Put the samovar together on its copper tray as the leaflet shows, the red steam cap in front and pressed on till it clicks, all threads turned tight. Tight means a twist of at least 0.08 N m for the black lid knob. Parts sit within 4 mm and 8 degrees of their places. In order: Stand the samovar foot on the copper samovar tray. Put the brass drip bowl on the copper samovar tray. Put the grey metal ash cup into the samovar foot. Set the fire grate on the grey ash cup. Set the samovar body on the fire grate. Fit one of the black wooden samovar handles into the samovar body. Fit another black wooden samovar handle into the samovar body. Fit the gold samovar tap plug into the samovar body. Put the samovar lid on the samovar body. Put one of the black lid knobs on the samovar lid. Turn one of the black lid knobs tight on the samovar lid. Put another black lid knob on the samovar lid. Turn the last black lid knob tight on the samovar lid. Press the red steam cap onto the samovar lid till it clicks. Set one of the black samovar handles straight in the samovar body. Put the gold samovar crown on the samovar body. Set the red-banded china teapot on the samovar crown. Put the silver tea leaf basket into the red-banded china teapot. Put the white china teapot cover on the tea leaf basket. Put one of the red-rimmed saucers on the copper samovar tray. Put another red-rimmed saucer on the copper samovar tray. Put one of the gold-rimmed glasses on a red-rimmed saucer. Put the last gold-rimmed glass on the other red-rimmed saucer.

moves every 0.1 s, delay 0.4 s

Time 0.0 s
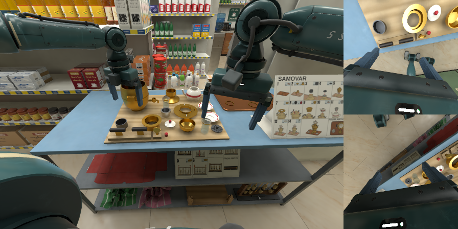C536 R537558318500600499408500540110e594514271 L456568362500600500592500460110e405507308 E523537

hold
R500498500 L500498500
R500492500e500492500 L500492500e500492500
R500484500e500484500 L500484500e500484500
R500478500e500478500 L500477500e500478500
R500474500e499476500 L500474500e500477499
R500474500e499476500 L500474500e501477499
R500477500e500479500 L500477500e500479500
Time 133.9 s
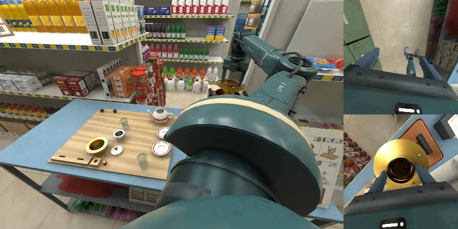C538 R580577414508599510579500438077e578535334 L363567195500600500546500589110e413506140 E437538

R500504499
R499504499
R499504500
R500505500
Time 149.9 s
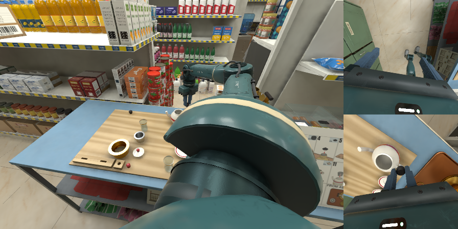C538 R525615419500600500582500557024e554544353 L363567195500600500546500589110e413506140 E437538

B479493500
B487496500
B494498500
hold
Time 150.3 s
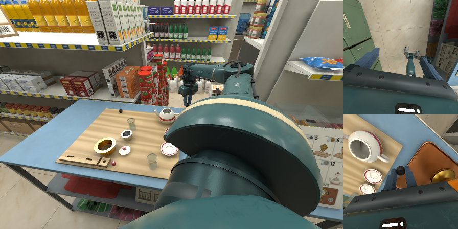C538 R525614419500600500582500558024e552544353 L363566195500600500546500589110e412506140 E437538

hold
hold
hold
R501495500500496500500
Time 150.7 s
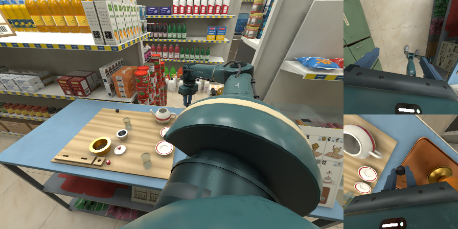C538 R525614419500600500582500557024e554544352 L363567195500600500546500589110e413506140 E437538

R502488501500491500500
R505477500500484500500
R509467499500476500500
R520460499500469500500
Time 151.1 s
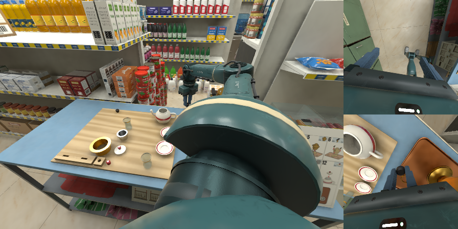C538 R525614419500600500582500557024e554544352 L363567195500600500546500589110e413506140 E437538

R530457498500464500500
R539459497499461500500
R544464496499460499500
R547470497500460499500
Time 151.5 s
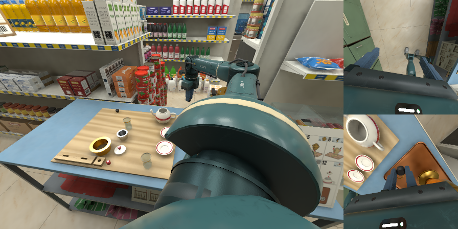C538 R528603419500600500562500578024e557543351 L363567195500600500546500589110e413506140 E437538

R549474497500460500500
R548480496500463500500e511500493
R546485496500466500500
R537495497500472500500
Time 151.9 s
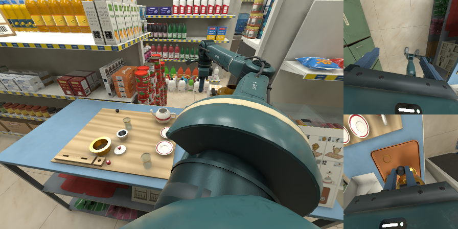C538 R544587418500600500510500599024e564541347 L363567195500600500546500589110e413506140 E437538

R528503498500477499500
R516508500500484499500
R507509500500491500500
R501506500500496500500
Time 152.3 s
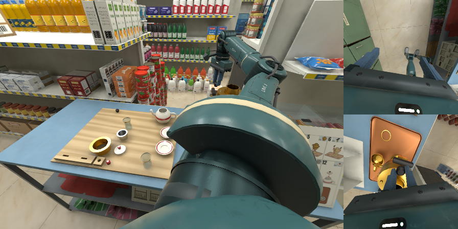C538 R564579416500600500460500592024e569540344 L363566195500600500546500589110e413506140 E437538

hold
hold
hold
R500500500
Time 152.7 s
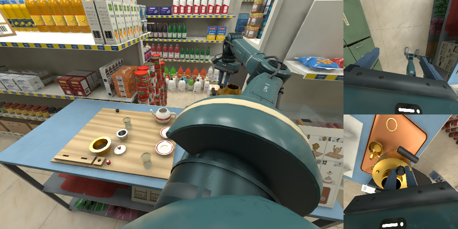C538 R570582416500600500442500582024e570539342 L363566195500600500546500589110e413506140 E437538

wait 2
R500501500
R501503501
R501504502
R501504502
R500505501
R500506500
R500505499
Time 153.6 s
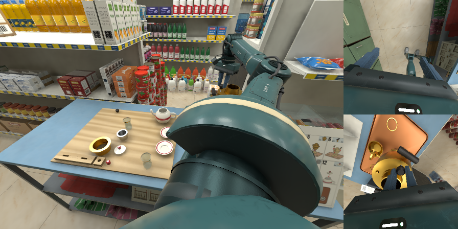C538 R570582416500600500442500582024e570539342 L363566195500600500546500589110e413506140 E437538

R500505500
R500505500
R500505500
hold
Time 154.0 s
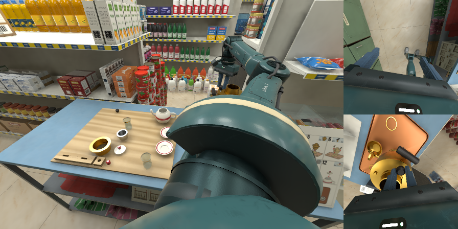C538 R570585417500600500442500582024e570540342 L363566195500600500546500589110e413506140 E437538

R500502500
hold
hold
hold
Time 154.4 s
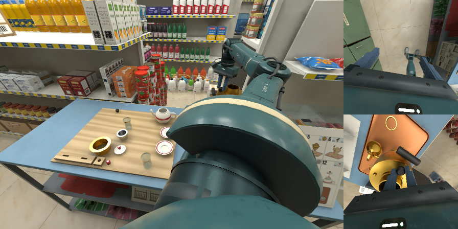C538 R570587417500600500442500582024e571540342 L363566195500600500546500589110e413506140 E437538

R500501500
hold
hold
hold
R500500500
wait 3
R500501500500508500504
R500501500499519500500
R500502500499534500500
R500502500500547500500
R500502500500553500500
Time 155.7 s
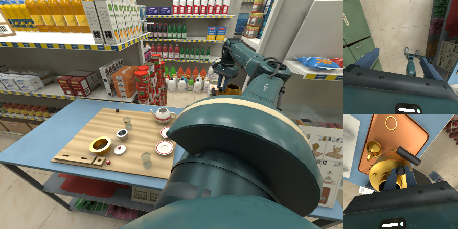C538 R570587417500600500442500582024e571540342 L363566195500600500546500589110e413506140 E437538

R500501500500555500500e501503499
R500501500500554500500
R500501500500554500500
R500501500500556500500
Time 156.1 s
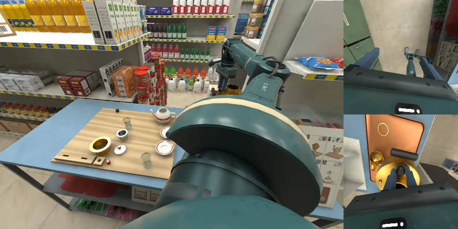C538 R570587417500600500484500599024e570540342 L363566195500600500546500589110e413506140 E437538

R500501500500555500500e501503499
R500501500500555500500
R499501500500555500500
R500501500500555500500
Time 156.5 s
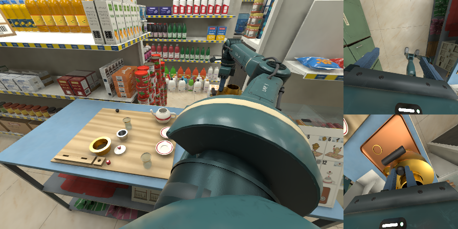C538 R570587417500600500559500581024e570540342 L363566195500600500546500589110e413506140 E437538

R500501500500555500500
R500501500500555500500e501504498
R500501501501554500500
R500501501501554500500
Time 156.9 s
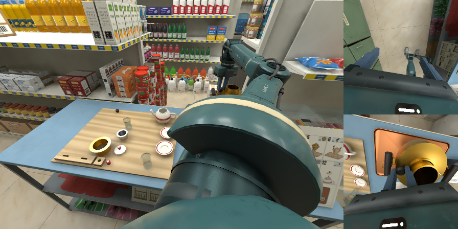C538 R570587417500600500599500514024e571541342 L363567195500600500546500589110e413506140 E437538

R500501500500554500500
R500501500500555501500
R500501500500551501500
R500501500500532500500e500503500
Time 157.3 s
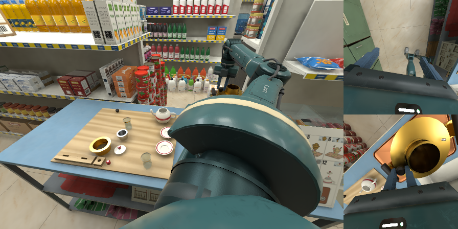C538 R570587417500600501579500438024e571541342 L363566195500600500546500589110e413506140 E437538

R500501501500513500500
hold
hold
R500501500500499500510
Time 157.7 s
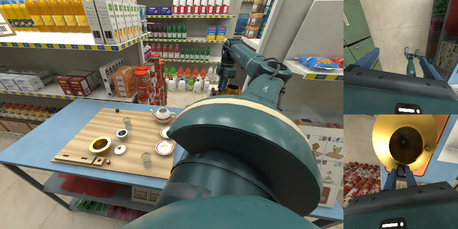C538 R570587417500600501513501401024e571540342 L363566195500600500546500589110e413506140 E437538

R500501500500499500507
hold
hold
R500498500501499500500
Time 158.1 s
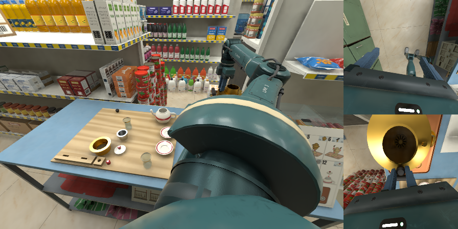C538 R570587417501600501502501400024e571541342 L363566195500600500546500589110e413506140 E437538

R500488500500492500500
R500480500500482500500
R499484500500468500500
R500494500500456500500
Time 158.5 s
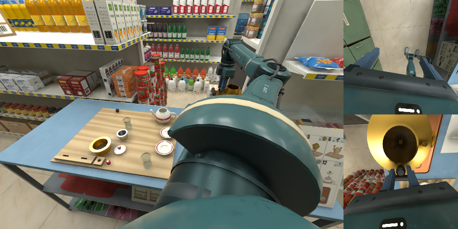C538 R570587417501600501503501400031e571541342 L363566195500600500546500589110e413506140 E437538

R500500500500450499500
R500500500500448499500e500502501
R500500500500448500500
R500500500500449500500
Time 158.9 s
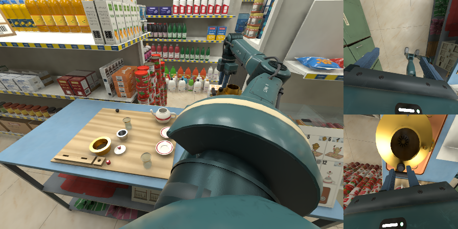C538 R570581417500600501528501404031e570540342 L363566195500600500546500589110e414506140 E437538

R500500500500450499500
R500500500500448499500
R500500500499449500500
R500500500499448500500e498502502
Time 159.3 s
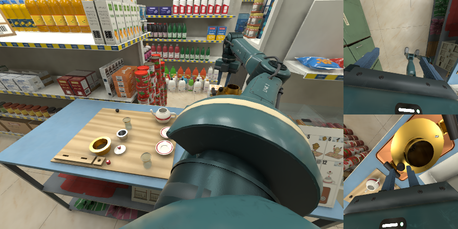C538 R570581417500600501586501449031e570540342 L363566195500600500546500589110e413506140 E437538

R500500500500448500500
R500500500500448500500
R501500499500449499500
R499500500500448500500
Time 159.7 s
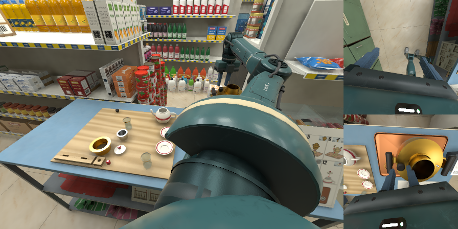C538 R570581417500600501598500519031e570538342 L363566195500600500546500589110e413506140 E437538

R500500500500448500500e500500501
R500500501500449500500
R500500500500449499500
R500502500500451499500
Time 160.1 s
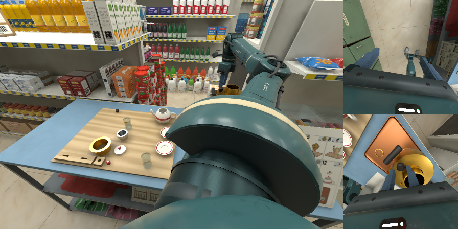C538 R570581417500600500558500581031e570539342 L363567195500600500546500589110e413506140 E437538

R500511500500460500500e502504499
R500519500499474500500
R500515500499487500500
R500506500
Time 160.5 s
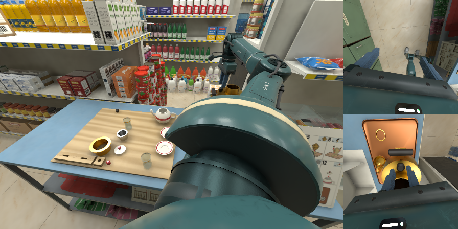C538 R570581417501600501488500599031e570538342 L363567195500600500546500589110e413506140 E437538

hold
R500500500501500500488
hold
hold
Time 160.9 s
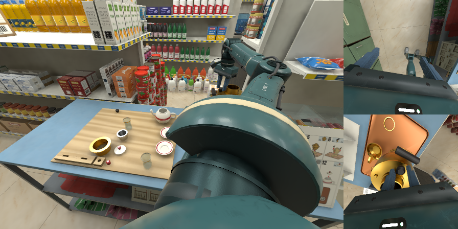C538 R570587417501600500448500585031e570539342 L363567195500600500546500589110e413506140 E437538

hold
R500500500500502500500
R500501500500508500493
R500501500500516500504
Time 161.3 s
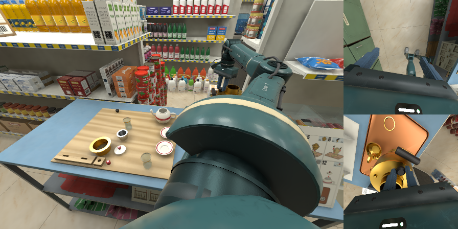C538 R570587417501600501447500585024e571540342 L363567195500600500546500589110e413506140 E437538

R500501500500520500500
R500501500500523500500
R500501500500533501500
R500501500500544501500
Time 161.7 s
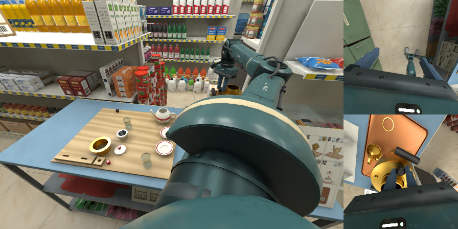C538 R570587417501600501454500589024e571539342 L363567195500600500546500589110e413506140 E437538

R500501500500550500500e500502499
R500501499500551500500
R500501499500552500500
R500501500500551500500
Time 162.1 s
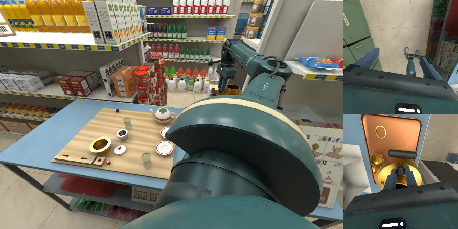C538 R570587417500600500494500600024e571539342 L363567195500600500546500589110e413506140 E437538

R500501500500551501500e500503501
R500501500501551501500
R500501500501551500500
R500501500500551500500
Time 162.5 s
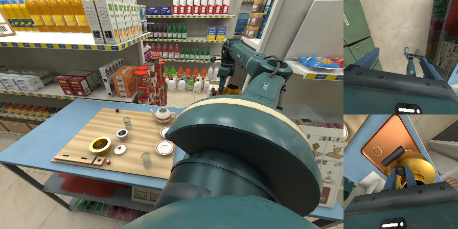C538 R570587416500600500556500583024e571539342 L363566195500600500546500589110e413506140 E437538

R500501500500551500500e500503501
R500501500500551500500
R500501500500551501500
R500501500500552501500
